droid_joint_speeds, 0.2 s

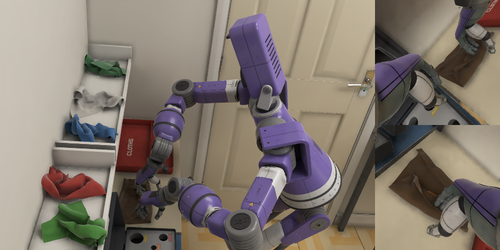R joints 105 19 -100 95 57 -73 80, 478 16 40, -35 -2 -94, 94 6 -35, 47, tips 15 16 125, 21 78 126, 4 78 126, -13 78 122. L joints 101 67 -92 124 46 -49 47, 471 185 104, 0 0 -100, -91 42 0, 25, tips 15 -27 125, 21 -67 125, 4 -67 125, -12 -67 121. Torso joints 375. Base. Camera 472 1266 1305, -7 -80 -59, -100 1 9

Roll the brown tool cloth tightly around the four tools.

[-0.02, 0.00, -0.01, 0.01, -0.05, 0.02, 0.02, 0.51, 0.000, 0.000, 0.000, 0.000, 0.000, 0.000, 0.000, 0.000, 0.000, 0.000, 0.000, 0.000, 0.00, 0.00, 0.00, 0.00, 0.00, 0.00, 0.00, 0.74, 0.000, 0.000, 0.000, 0.000, 0.000, 0.000, 0.000, 0.000, 0.000, 0.000, 0.000, 0.000, 0.000, 0.000, 0.000, 0.00]
